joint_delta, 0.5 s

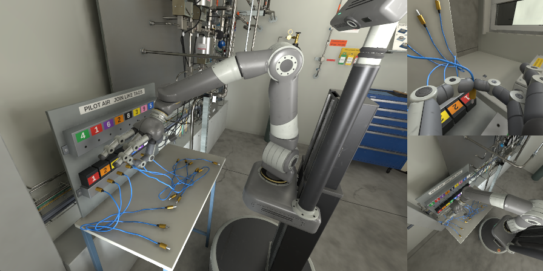R joints -63 12 -43 109 -100 -66 97, 508 390 979, 8 71 -70, 1 70 71, 0, tips 0 -14 158, 30 95 177, 0 6 160, -30 95 176. Torso joints 561. Camera 97 750 1353, 36 -82 -45, -90 -43 6

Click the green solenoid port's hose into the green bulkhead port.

R577585545423748450392500t500508496i500500500m500486491r500500500
